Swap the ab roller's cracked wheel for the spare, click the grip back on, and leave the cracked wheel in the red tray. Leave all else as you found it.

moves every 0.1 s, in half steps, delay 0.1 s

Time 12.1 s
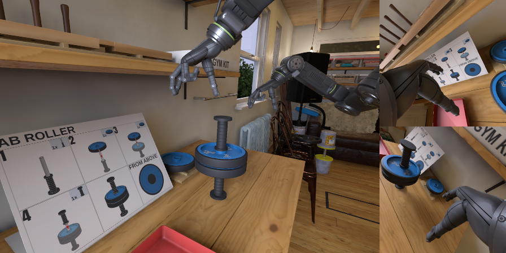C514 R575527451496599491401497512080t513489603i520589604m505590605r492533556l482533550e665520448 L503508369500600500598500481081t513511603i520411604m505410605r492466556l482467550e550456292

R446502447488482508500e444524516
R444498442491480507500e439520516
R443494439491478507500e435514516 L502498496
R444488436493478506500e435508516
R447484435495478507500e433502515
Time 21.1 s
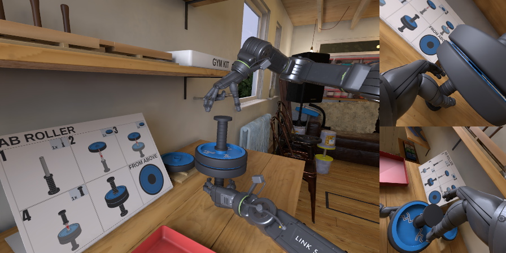C514 R526523401500600500401500487080t513489603i520589604m505590605r492533556l482533550e606490453 L526583397508509599599493493052t513494605i520430605m505428605r492466556l482467550e581571287

R502516496 Lt500489500i500512500m500512500
Lt500490500i500508500m500512500
L503498499500502500500t500490500i500499500m500500499
Lt501490497i499506498m500504497r500500499l500500499
Lt502478492i498513496m499511495r500500497l500500498
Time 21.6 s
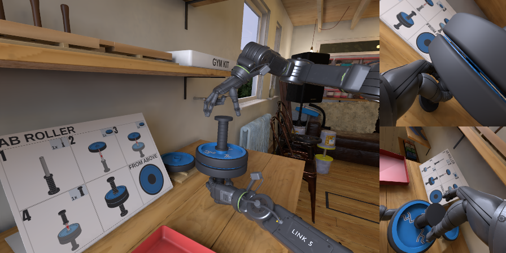C514 R526526401500600500401500487080t513489603i520589604m505590605r492533556l482533550e606491453 L526583400508510599599493493028t513482605i520442606m505441606r492466556l482467550e581571290

Lt503470487i498520493m499518493l501500498
Ll501500498
L500502496t504469488i497519494m500517494r500500498l501499498
L500504494t504469487r500500498
Lr500500498l500500498
